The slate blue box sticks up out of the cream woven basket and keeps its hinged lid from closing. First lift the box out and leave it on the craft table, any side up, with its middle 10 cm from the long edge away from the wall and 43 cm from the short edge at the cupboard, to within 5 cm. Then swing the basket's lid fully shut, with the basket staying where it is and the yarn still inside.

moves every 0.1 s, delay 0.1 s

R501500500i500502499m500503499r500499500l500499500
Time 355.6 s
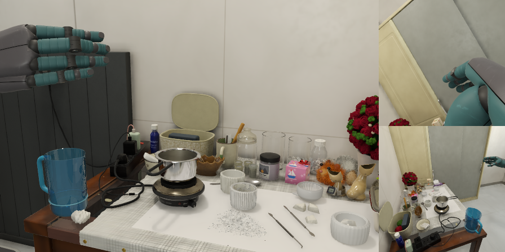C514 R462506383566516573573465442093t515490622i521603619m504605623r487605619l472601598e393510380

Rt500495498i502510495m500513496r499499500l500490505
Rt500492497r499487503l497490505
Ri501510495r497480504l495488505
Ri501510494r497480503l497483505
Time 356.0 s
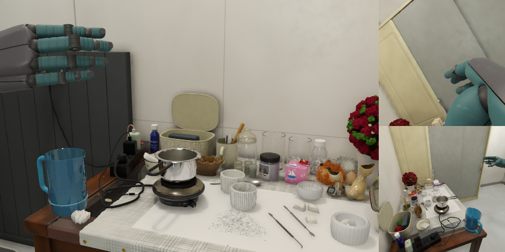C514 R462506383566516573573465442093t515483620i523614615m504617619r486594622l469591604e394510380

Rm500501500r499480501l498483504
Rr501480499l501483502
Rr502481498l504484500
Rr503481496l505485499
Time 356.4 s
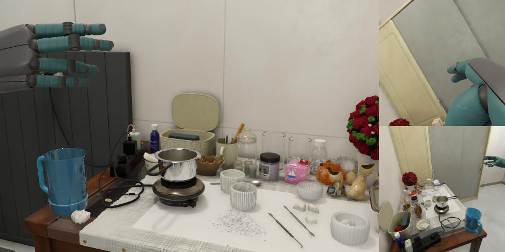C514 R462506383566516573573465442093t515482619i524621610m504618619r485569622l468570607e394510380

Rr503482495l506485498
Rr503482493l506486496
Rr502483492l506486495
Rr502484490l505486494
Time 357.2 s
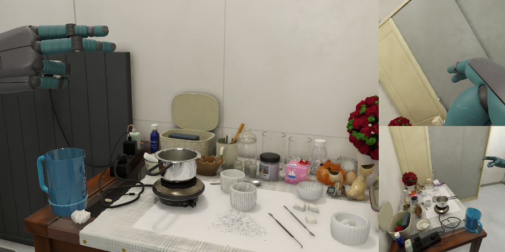C514 R464507386564518575576468443093t515482619i524621610m504618619r491529602l480536595e395510382

R522518535498492511500r500496493l503496495
R526520541498491513500r500497494l503498496
R528521543498491513500r500498494l503498496
R527522544498491514500r500499494l503499496
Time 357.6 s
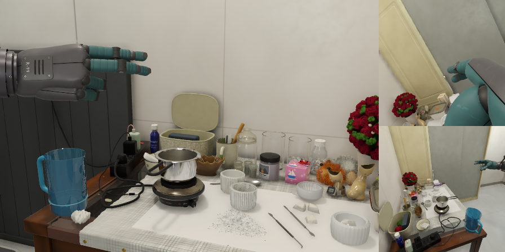C514 R474516403550530581586480454093t515482619i524621610m504618619r492525594l481531590e406509390

R525522545497491514500r500499494l503499496
R524521546497492514500r500499494l503499495
R523522546496492514500r500499494l503499495
R520522547495492515500r500500494l503499495
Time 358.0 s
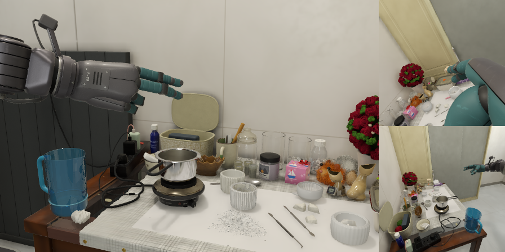C514 R483526423532542585594497466093t515482619i524621610m504618619r492524586l482530584e420509402

R518522548494492515500r500500494l503499495
R517522548493493514500r500500494l503499495
R516523549492494514500r500500494l502499495
R514522550491494514500r500501494l502500495
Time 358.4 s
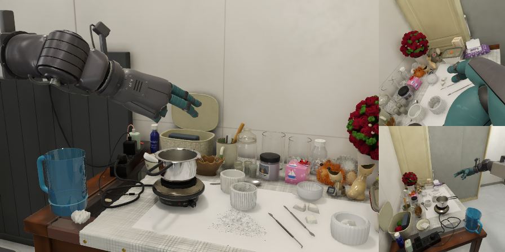C514 R490536444513555583596515475093t515482619i524621610m504618619r492523579l482528579e433507417

R512522550491495513500r499501495l502500495
R511521551490495513500r499501495l502500495
R510520552488496513500r499502495l502500495
R508517553486496512500r500502495l502500495
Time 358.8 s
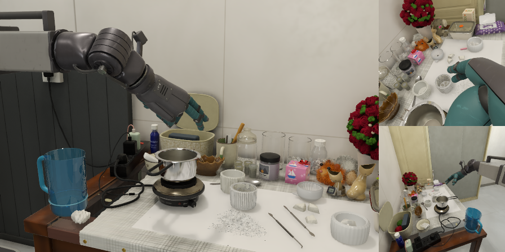C514 R494545466495567574593530478093t515482619i524621610m504618619r492525572l482528573e445506438

R507513554485497510500l502501495
R506508556484497509500l502501495
R505504558483498508500l501501495
R503501558482499506500r499500500l501501495
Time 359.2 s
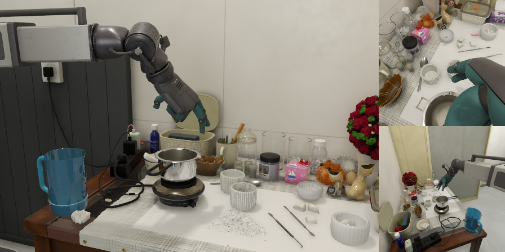C514 R496550489483581556589537474093t515482619i524621610m504618619r492526568l482528568e453502465

R502500558482499503500
R501499558482499500500
R500499558482500498500
R499499558482500496500
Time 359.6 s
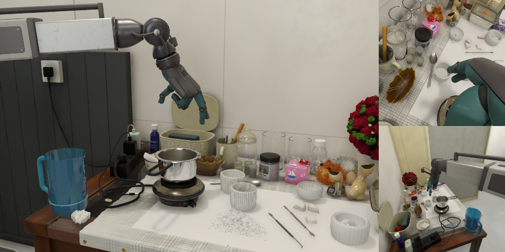C514 R496550514481593532589530465093t515482619i524621610m504618619r492526568l481529564e455498498

R498499557483500494500l502500500
R496501557485500492500
R495503557486500490500
R497512552488500491500
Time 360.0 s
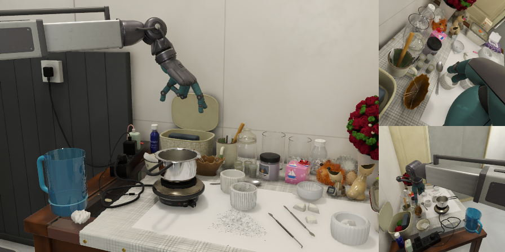C514 R495551538492599509591511460093t515482619i524621610m504618619r492526568l481529565e450500529

R499524543491500493500
R501535530495500495500
R503540519
R504537510500500499500
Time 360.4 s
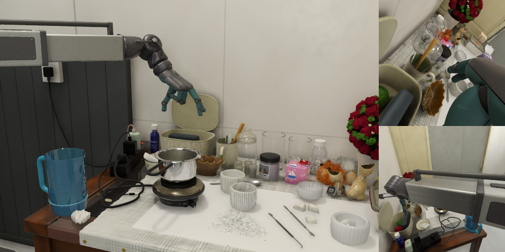C514 R495564552500600500591500459093t515482619i524621610m504618619r492526568l481529565e448513546

R503530506
R502518502
R501507500
hold
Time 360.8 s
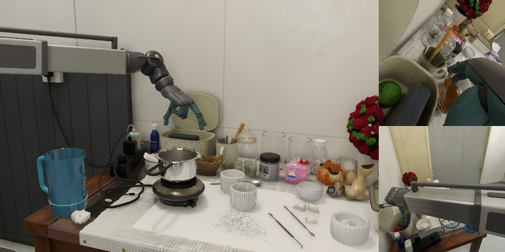C514 R496573554500600500591500459093t515482619i524621610m504618619r492526568l481529565e448521548

hold
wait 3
R501499498
hold
hold
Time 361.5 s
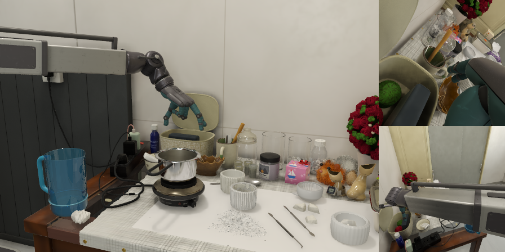C514 R496573554500600500591500459093t515482619i524621610m504618619r492526568l481529565e448521547

R500500500
R500504506500499500500
R500510513
R500514516500498501500
R499516514
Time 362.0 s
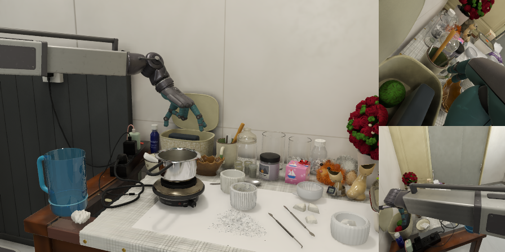C514 R496576557500600500592500460093t515482619i524621610m504618619r492526568l481529565e449524551

R500516508
R500516503
R500515500
R500512499
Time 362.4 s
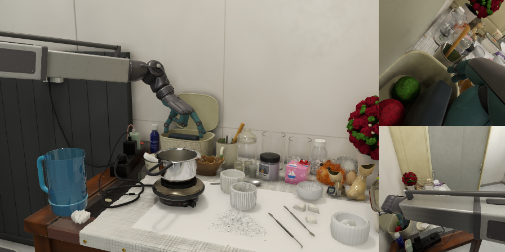C514 R495583561499600500592500461093t515482619i524621610m504618619r492526568l481529565e449530553

R500507499
hold
hold
hold
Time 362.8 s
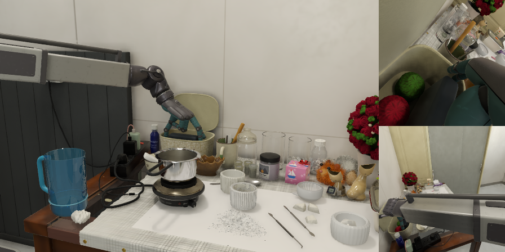C514 R495585561499600500592500461093t515482619i524621610m504618619r492526568l481529565e449531553

Rt500504502i499496503m500493503
hold
Rt501507501i499494503m500493502
Rt501507501i499494503m499493502
Rt501507501i500494503m499493502
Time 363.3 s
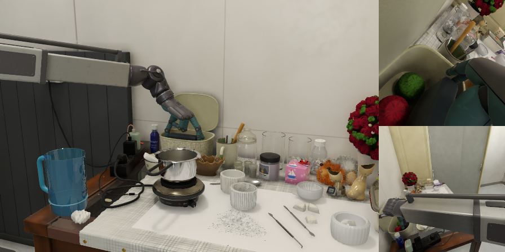C514 R495585561499600500592500461093t516489621i522615614m504611622r492526568l481529565e449531553

Ri500496502m499493502
Rt499506501i500496502
Rt499506501i500495502
hold
Ri500496502
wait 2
R501491499
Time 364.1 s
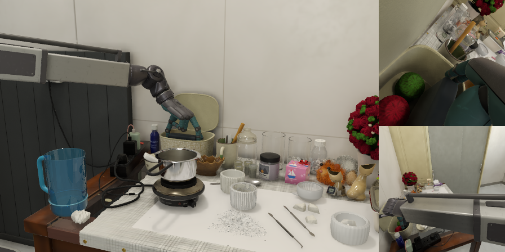C514 R495585561499600500592501462093t516490622i522613615m503611622r492526568l481529565e449531553

R501479499
R501467499500500499500
R501458499
R500454499
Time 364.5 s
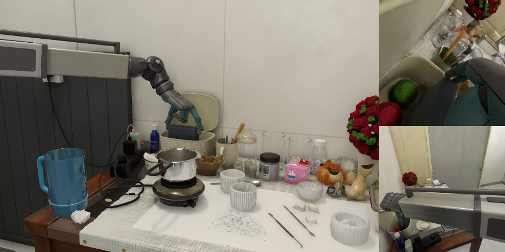C514 R496573561500600500592500461093t516490622i522613615m503611622r492526568l481529565e448521553

R500453498
R501455495
R501459491501499500500
R500468490
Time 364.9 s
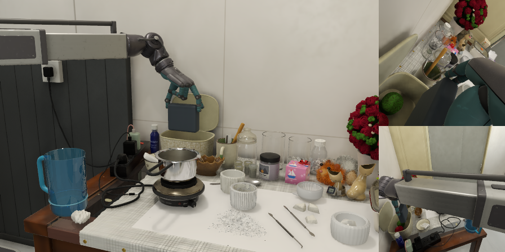C514 R496554559500600500592500462093t516490622i522613615m503611622r492526568l481529565e448504551

R500478491500500500500
R500489495
hold
hold
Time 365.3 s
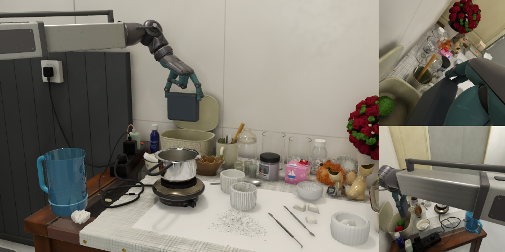C514 R495548557500600500592500462093t516490622i522613615m503611622r492526568l481529565e448499549

hold
R504499489
R507499477
R511499463
R514500453500499500500
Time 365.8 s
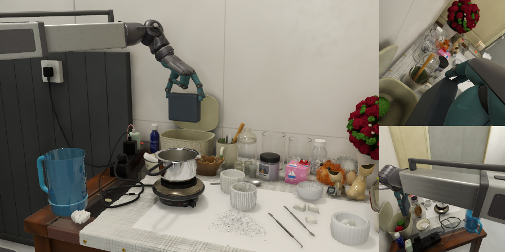C514 R497548551500600500592500462093t516490622i522613615m503611622r492526568l481529565e450499542

R515500448
R515500447
R515499447500499500500
R516499446
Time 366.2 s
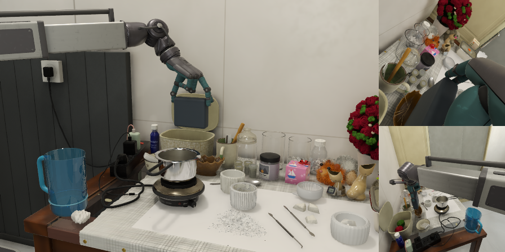C514 R504548529500600500593500463093t516490622i522613615m503611622r492526568l481529565e455499522

R516499446
R515500446500500500500
R515500446500499500500
R515499446
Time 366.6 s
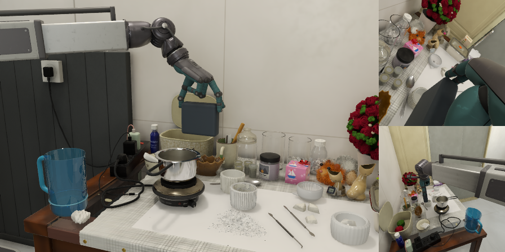C514 R510548507500600500593500464093t516490622i522613615m503611622r492526568l481529565e460499503

R516499446
R516499447500500500500
R515500447501499500500
R515499446
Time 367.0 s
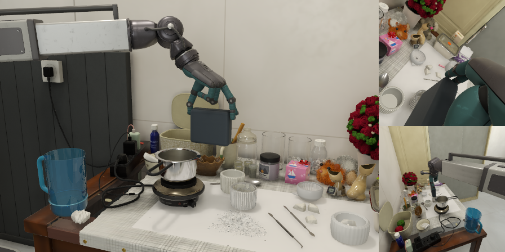C514 R517548484499600501594501465093t516490622i522613615m503611622r492526568l481529565e466499483

R515500446
R515500447
R515502447500499499500
R515505447
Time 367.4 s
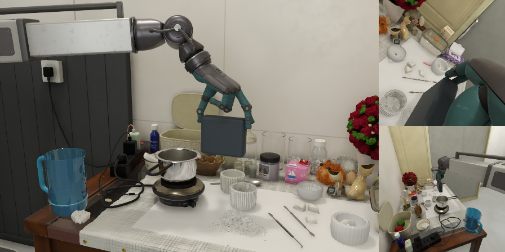C514 R524548461500600501594501466093t516490622i522613615m503611622r492526568l481529565e472500463

R515511449
R514519453499499500500
R511529459
R509536465
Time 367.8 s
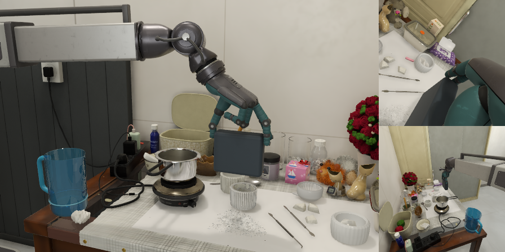C514 R530555441500600501595501468093t516490622i522613615m503611622r492526568l481529565e479507446

R507543474
R505546483
R502543490500500500500
R500537495
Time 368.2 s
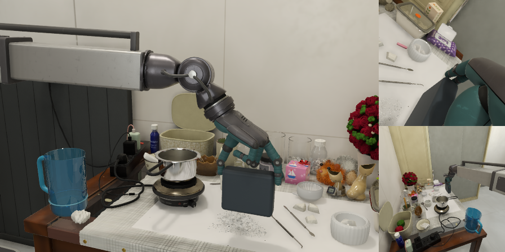C514 R533573431500600501595501468093t516490622i522613615m503611622r492526568l481529565e481523439

R500527499
R500517500
R500512500
R500509499
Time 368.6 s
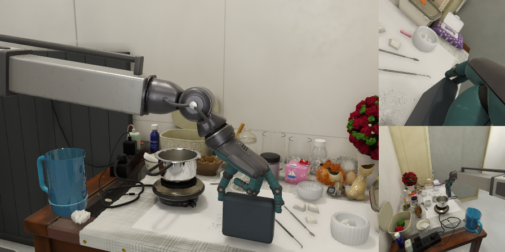C514 R533584430500600501595501468093t516490622i522613615m503611622r492526568l481529565e481531439

R500505499
hold
hold
hold
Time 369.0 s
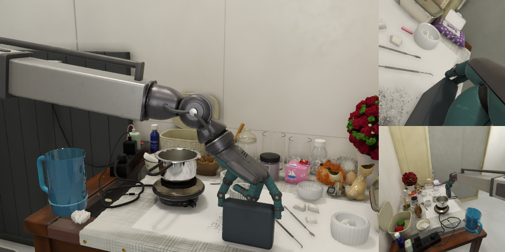C514 R533586430500600501595500468093t516490622i522613615m503611622r492526568l481529565e481532439

hold
R499500500
hold
hold
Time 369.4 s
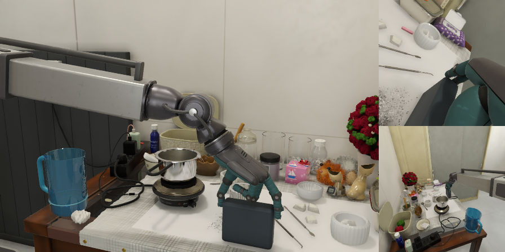C514 R533586430500600501595500468093t516490622i522613615m503611622r492526568l481529565e481532439

R500500500
hold
hold
hold
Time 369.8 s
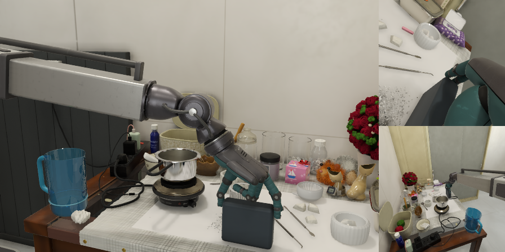C514 R533586431500600501595500468093t516490622i522613615m503611622r492526568l481529565e481532439

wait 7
Rt498496499i501503499m500507498
Ri502502499
Rt499497499i502502499m500507498
Rt500497498i501502498m500507497
Rt500497498m501507497
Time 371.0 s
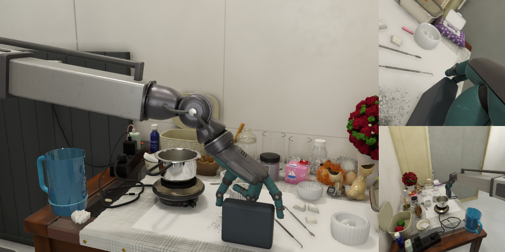C514 R533586431500600501595500468093t515487621i524615614m503618620r492526568l481529565e481532439

Rt499496498i500504497
Rt499496498i500506496m501503498
Rt499497499
hold
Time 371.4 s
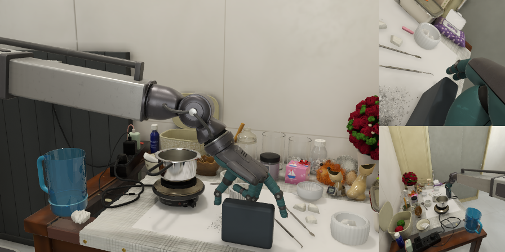C514 R533586431500600501595501468093t514482618i524620610m503624617r492526568l481529565e481532439

hold
R500492499
R499484499
R498476500
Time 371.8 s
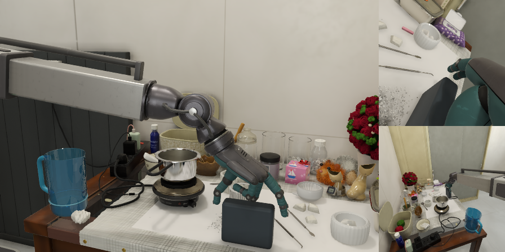C514 R533584430500600501595500468093t514481618i524622609m504624616r492526568l481529565e481529439

R498472500
R499475500
R500482500
R500491500
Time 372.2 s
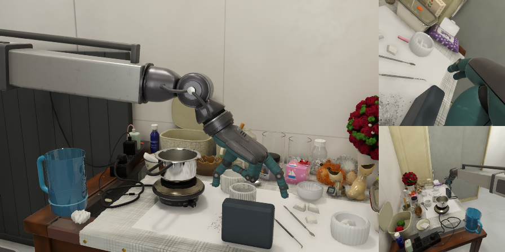C514 R532574431500600501595500468093t514481618i524622609m504624616r492526568l481529565e480521439

hold
hold
hold
R499490504501498498500t501515504i497479511m500477506r497523541l499508526
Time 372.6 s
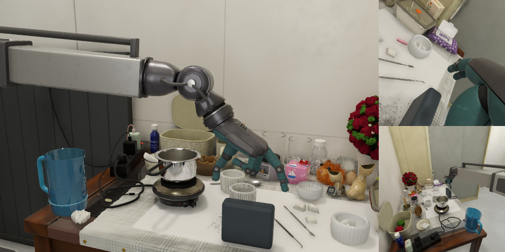C514 R532572431500600501595501468093t514481618i524622609m504624616r492526568l481529565e480520439

R497479510501495497500t501518504i497475512m500474506r496545551l494533542
R495468518501491495500t501519503i498476510m500475504r496544542l491545538
R493463526501489493500t501514501i499487504m500485501
R492462534501487491500t500512500m500489501
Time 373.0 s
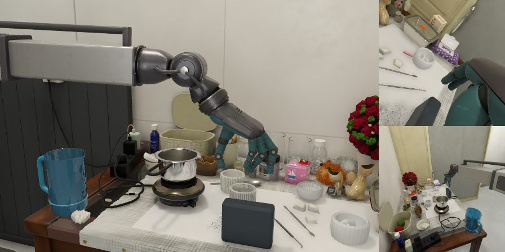C514 R531560438507600502598494479079t515501622i521595621m504596622r488569619l473568608e475511443

R490466539501486490500t500511500i500495501m500489500
R490474544502485490500t500511500i500493501m500489500
R489482548502485491500t500510500i500490501m500489500
R489489551502485491500t500511500i500489501m500489500
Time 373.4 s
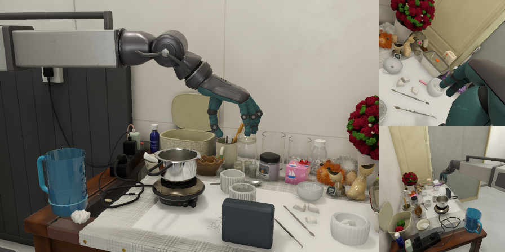C514 R526549457520598506598480500055t515515622i521587623m504582623r487571619l472573608e465506452

R489494552502485490500t500509500i500489500m500489500
R489498552502486490500i500489500m500495500
R489500552502486491500t500496500i500497500m500499500r500501500l500501500
R489500553502486491500t501509497i500493499m500495499
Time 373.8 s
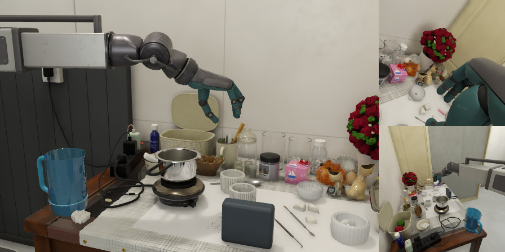C514 R522547480531594513592467519037t515522622i521575623m504573623r487571619l472573608e457509464

R489500552502486491500t500501500i500499500m500498500
R489500552502486491500t500502500i500496500
R489500552502486491500t501511497i500494499m500497499
R489500552502485491500t500499500i500501500m501500500
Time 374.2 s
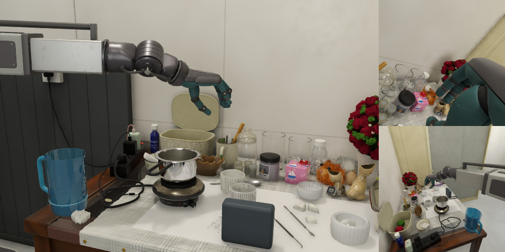C514 R517546503540589522581455536029t516527621i521571623m504571623r487572620l472574608e452513476

R489500552501485491500t499500500i500501500l500499500
R489500553501486491500t499493502i500502501m500502501
R489500553502486492500
R490500552502486492500
